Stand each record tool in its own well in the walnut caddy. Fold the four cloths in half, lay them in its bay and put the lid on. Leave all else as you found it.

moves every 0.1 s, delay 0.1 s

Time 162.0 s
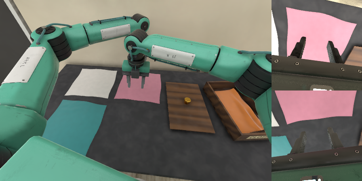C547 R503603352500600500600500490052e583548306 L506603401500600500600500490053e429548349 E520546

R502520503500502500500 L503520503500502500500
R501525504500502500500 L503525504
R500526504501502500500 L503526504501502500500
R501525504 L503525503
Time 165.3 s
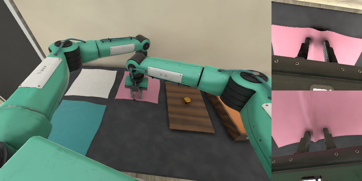C547 R504629358501600500599499484033e580562307 L509628406500600500599500484033e436561351 E520546

hold
hold
R500501499501500500493 L500501499500500500494
hold
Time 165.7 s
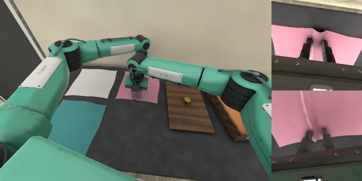C547 R504629358500600500599500484020e580562307 L509628406500600500599500484021e436561351 E520546

hold
hold
R500501499500500501494 L500501499500500500494
hold
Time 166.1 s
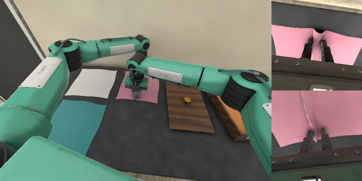C547 R504629358501600500599499484020e580562307 L509628406500600500599500484021e436561351 E520546

hold
hold
R500501499500500500495 L500501498500500500494
hold
R500501499 L500501499
